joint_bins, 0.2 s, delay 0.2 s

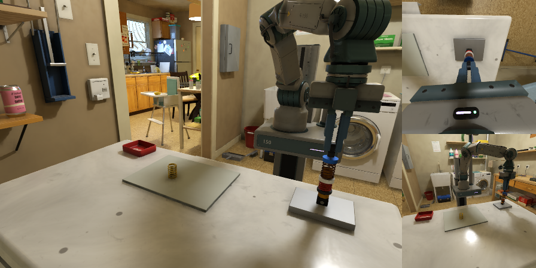R joints 11 46 50 72 -35 77 -147, 642 167 152, 0 -1 -100, -8 100 -1, 8. Torso joints 476. Camera 1136 150 307, -83 -48 -30, -50 87 0

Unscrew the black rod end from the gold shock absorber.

129 129 130 128 126 128 116 47 128
